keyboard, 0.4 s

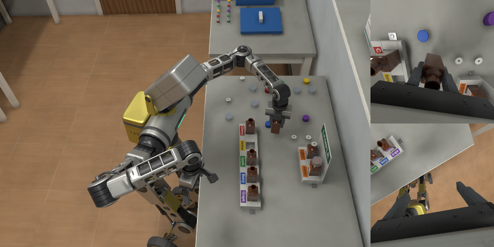R -58 1144 674, 0 100 0, -38 0 -93, 110. L 323 1376 1133, 1 100 0, 95 0 -31, 40. Base. Camera 1469, -6 76 64, 100 8 0

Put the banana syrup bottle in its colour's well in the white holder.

L> a87 r4 s51 q10 x10
